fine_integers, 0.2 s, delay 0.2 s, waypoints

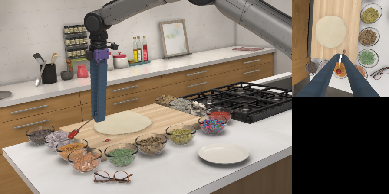R 922 409 170, 26 -2 -97, -97 5 -26, 5. Camera -401 1040 602, 81 -54 -25, -57 -82 -7
92153,40879,17027,-20376,21368,-2867,517

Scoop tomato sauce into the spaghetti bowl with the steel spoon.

92186,42663,18538,-21820,20506,-6779,0
